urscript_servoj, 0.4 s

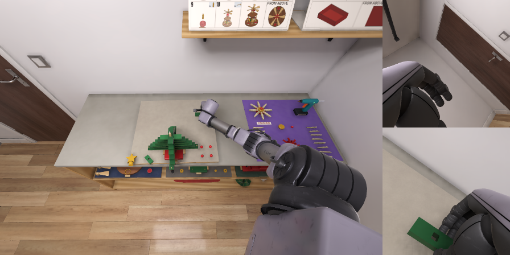R joints 5 36 65 5 -49 62, 440 -649 74, 5 2 -100, 50 -87 0, 20, tips 14 27 124, 22 62 125, 5 62 125, -12 42 56, -28 39 51. L joints -14 9 135 0 -40 0, 478 295 345, 69 8 -72, -73 12 -68, 42, tips 15 -18 124, 23 -76 125, 5 -75 125, -13 -76 122, -34 -76 109. Torso joints 645. Base. Head -60 58. Camera 194 -60 894, 27 -46 -84, -87 -50 0
servoj([0.0888, 0.6221, 1.1263, 0.0918, -0.8594, 1.0762]) # right
rq_move(202) # right
set_thumb([0.014, 0.027, 0.124]) # right
set_index([0.022, 0.062, 0.125]) # right
set_middle([0.005, 0.062, 0.125]) # right
set_ring([-0.012, 0.042, 0.056]) # right
set_little([-0.028, 0.039, 0.051]) # right
servoj([-0.2477, 0.1500, 2.3506, -0.0021, -0.7042, 0.0028]) # left
rq_move(143) # left
set_thumb([0.015, -0.018, 0.124]) # left
set_index([0.023, -0.076, 0.125]) # left
set_middle([0.005, -0.075, 0.125]) # left
set_ring([-0.013, -0.076, 0.122]) # left
set_little([-0.034, -0.076, 0.109]) # left
set_torso([0.645])
set_base([0.000, 0.000, 0.0000])
set_head([-1.0513, 1.0059])

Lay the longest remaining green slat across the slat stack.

servoj([-0.0180, 0.6207, 1.4908, 0.0539, -1.1266, 1.1645]) # right
rq_move(241) # right
set_thumb([0.019, 0.058, 0.113]) # right
set_index([0.021, 0.046, 0.119]) # right
set_middle([0.005, 0.048, 0.118]) # right
set_ring([-0.011, 0.041, 0.057]) # right
set_little([-0.027, 0.039, 0.051]) # right
set_index([0.023, -0.075, 0.125]) # left
set_ring([-0.014, -0.076, 0.122]) # left
